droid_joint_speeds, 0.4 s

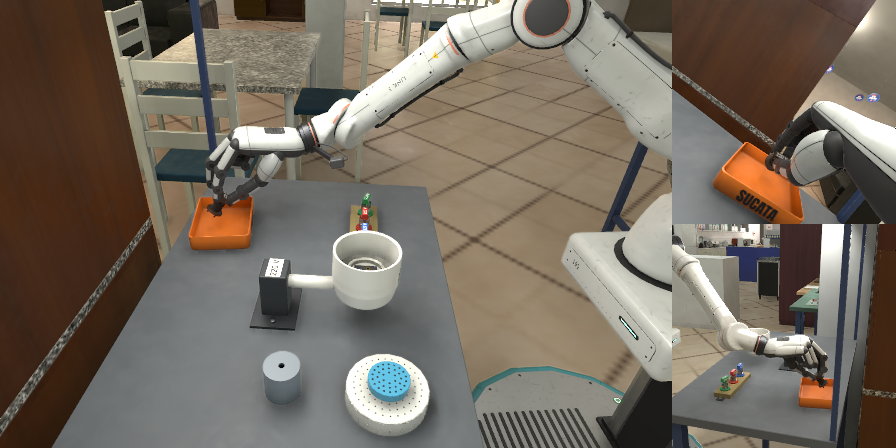R joints 31 49 83 102 49 -146, 849 -264 85, 58 11 -81, 81 8 59, 7, tips 21 53 176, 34 81 178, 9 81 177, -14 61 79, -31 60 73. Torso joints 493. Base. Camera 700 584 563, -8 -83 -55, -100 8 3

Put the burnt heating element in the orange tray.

[-0.01, 0.15, -0.01, 0.24, 0.08, -0.34, 1.00, 0.000, 0.000, 0.000, 0.000, 0.000, 0.000, 0.000, 0.000, 0.000, 0.000, 0.000, 0.000, 0.000, 0.000, 0.000, 0.000, 0.000, 0.000, 0.000]
